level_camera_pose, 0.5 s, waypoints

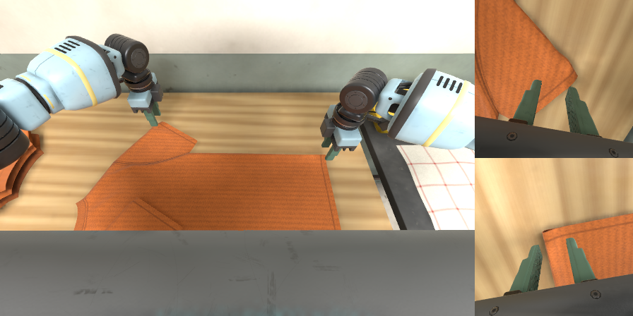R 255 509 354, 1 100 -1, 1 -1 -100, 34. L -253 503 473, -1 100 0, 0 0 100, 34. Base. Head 0 57. Camera 570, 0 84 54, 100 0 0
R564627338501600499501499400034 L437626368499600500500500600034 B500500500 E500500

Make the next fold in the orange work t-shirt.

R563630339501600499501499400034 L438630371499600500500500600034
